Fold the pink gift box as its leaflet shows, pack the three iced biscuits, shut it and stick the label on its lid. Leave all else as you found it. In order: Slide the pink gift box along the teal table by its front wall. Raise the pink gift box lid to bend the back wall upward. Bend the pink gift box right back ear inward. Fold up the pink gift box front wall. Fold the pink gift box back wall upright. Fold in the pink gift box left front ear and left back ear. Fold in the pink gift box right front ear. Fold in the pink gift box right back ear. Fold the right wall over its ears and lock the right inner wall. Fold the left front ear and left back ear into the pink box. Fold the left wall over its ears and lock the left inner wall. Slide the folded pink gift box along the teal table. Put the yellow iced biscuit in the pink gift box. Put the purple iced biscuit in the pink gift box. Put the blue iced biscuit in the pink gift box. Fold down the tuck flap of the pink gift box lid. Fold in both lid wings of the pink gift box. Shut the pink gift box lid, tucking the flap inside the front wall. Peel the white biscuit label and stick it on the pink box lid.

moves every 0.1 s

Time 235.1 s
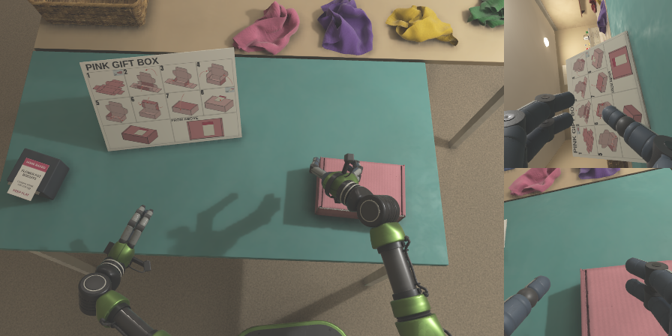C569 R555784363502567574599507491075t500453645i512545647m488545646e592742236 L430789328544499590479597511028t500523646i512478647m488478647e475741228

hold
hold
hold
hold
hold
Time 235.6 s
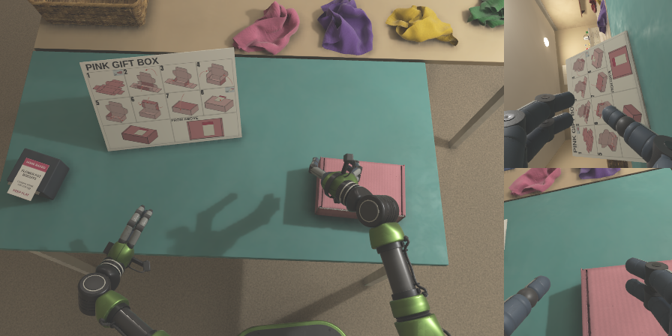C569 R555784363502567574599507491075t500453645i512545647m488545646e592742236 L430789328544499590479597511028t500523646i512478647m488478647e475741228

hold
B501502500
B504508502
B508518505
B513529507
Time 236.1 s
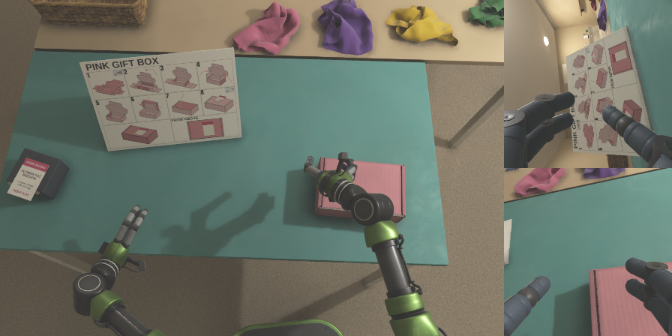C569 R550784364501567574599508492075t500453645i512546647m488545646e588742237 L425788328543499590479597511028t500523646i512478647m488478647e471741229

B517539509
B521548511
B524554513
B526559514
B527562515
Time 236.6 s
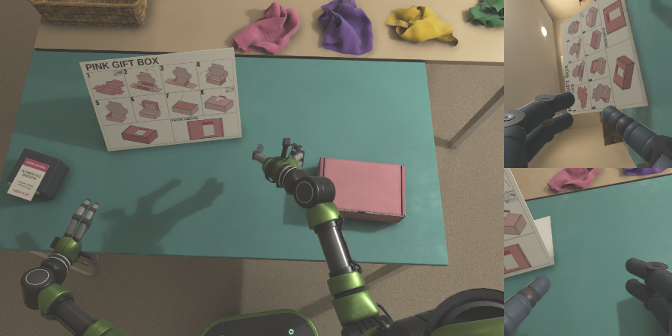C569 R514784374498567574600507496075t500453645i512545647m488545646e561742248 L390789332539499592479597510028t500523646i512478647m488478647e444741235

B527563516
B527562515
B527560515
B525557514
B522551513
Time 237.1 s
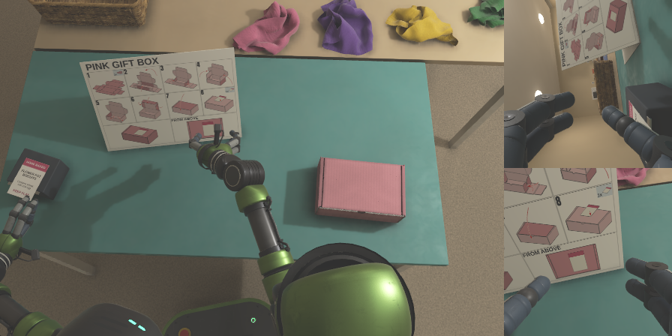C569 R471784382494567574600507501075t500453645i512545647m488545646e525742259 L351789334534499594478597509028t500523646i512478647m488478647e410741240

B519544510
B516535508
B511525506
B506514504
hold
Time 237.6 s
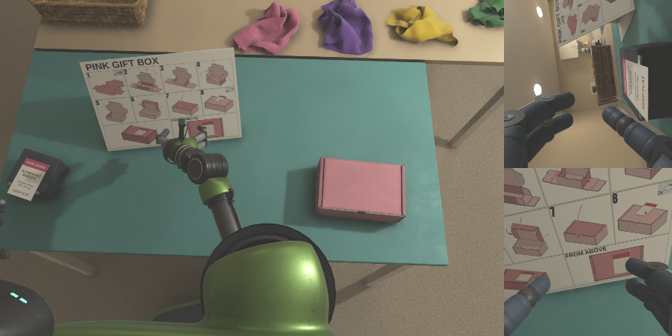C569 R453784385493567574600507504075t500453645i512545647m488545646e507742264 L333789335532499595478597508028t500523646i512478647m488478647e392741241

hold
hold
hold
hold
hold
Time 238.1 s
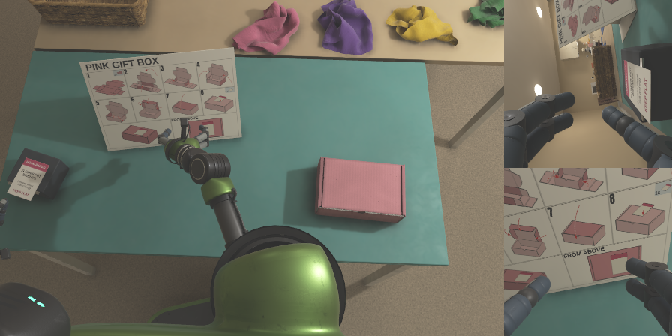C569 R454784385492567574600507504075t500453645i512545647m488545646e507742264 L334789334532499595478597508028t500523646i512478647m488478647e391741242

hold
hold
hold
L498518501497500494500
L495538504494500488500
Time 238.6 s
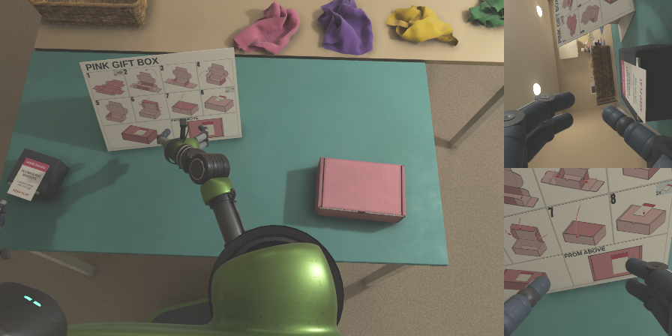C569 R454784385492567574600507504075t500453645i512545647m488545646e507742264 L334792335532499595481598507028t500523646i512478647m488478647e390741242

L493551505491500484500
L495549504490499484500
L498533502492499489500
L501516500
hold
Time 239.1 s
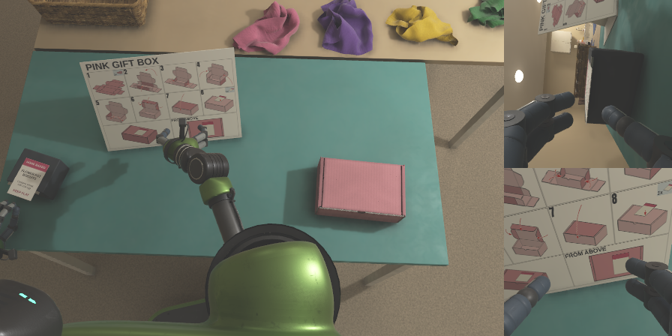C569 R453784385492567574600507504075t500453645i512545647m488545646e507742264 L332808336531503595499600497028t500523646i512478647m488478647e377738250

hold
hold
L503499508t500499500i500502500m500501500
L505500517500501500500i500501500
L507499523
